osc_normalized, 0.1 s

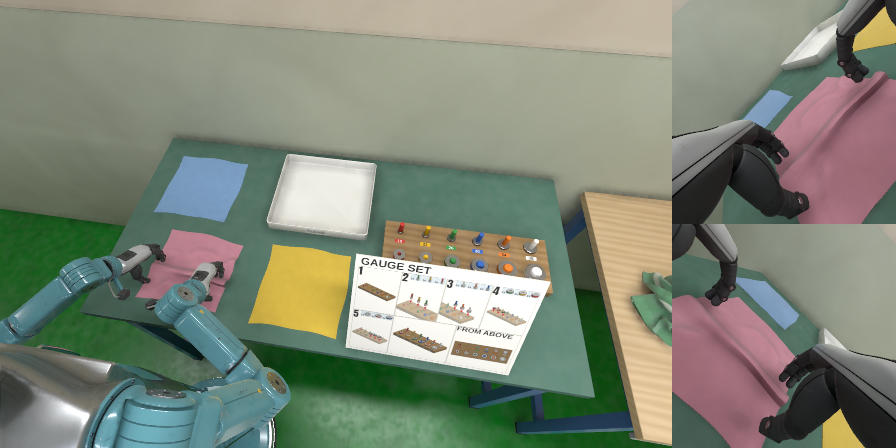R 398 -78 877, 6 0 -100, 100 0 6, 55, tips 15 12 125, 21 81 125, 4 82 126. L 422 112 877, 5 -1 -100, -98 20 -5, 55, tips 15 -12 125, 21 -82 125, 4 -82 125. Base. Camera 81 -500 1834, 51 9 -86, 15 -99 -2

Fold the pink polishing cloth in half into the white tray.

[0.015, -0.003, 0.003, -0.003, 0.009, 0.000, -0.14, 0.000, 0.000, 0.000, 0.000, 0.000, 0.000, 0.000, 0.000, 0.000, 0.017, 0.000, 0.000, 0.003, 0.007, 0.000, -0.15, 0.000, 0.000, 0.000, 0.000, 0.000, 0.000, 0.000, 0.000, 0.000, 0.000, 0.000, 0.000]
